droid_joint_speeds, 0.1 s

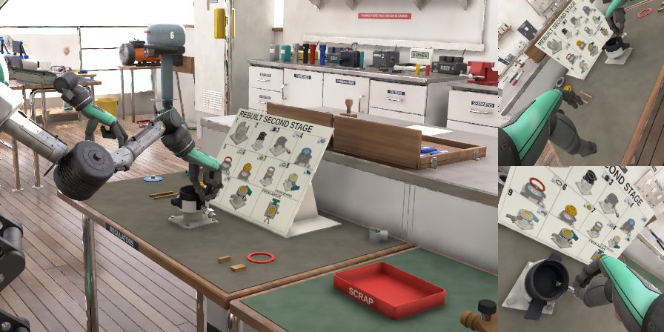R joints 56 10 -55 80 14 -78 49, 605 2 88, 0 -2 -100, 100 2 0, 0, tips 15 42 123, 24 50 125, 6 51 124, -10 41 59, -22 41 54. L joints 111 106 -115 132 67 -47 18, 401 344 155, 0 0 -100, -97 25 0, 79, tips 15 0 124, 24 -93 125, 6 -94 125, -10 -40 66, -21 -39 60. Torso joints 217. Base. Camera 154 -1544 545, 34 91 -23, 94 -34 1

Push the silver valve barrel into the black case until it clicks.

[-0.01, 0.02, 0.01, 0.01, 0.01, 0.01, -0.02, 1.00, 0.000, 0.000, 0.000, -0.002, 0.009, 0.003, 0.000, 0.000, 0.000, 0.000, 0.000, 0.000, 0.000, 0.000, 0.000, 0.00, -0.01, 0.00, 0.00, 0.00, 0.00, 0.00, 0.18, 0.000, 0.000, 0.000, 0.000, 0.000, 0.000, 0.000, 0.000, 0.000, 0.000, 0.000, 0.000, 0.000, 0.000, 0.000, 0.000, 0.000, 0.000, 0.00]
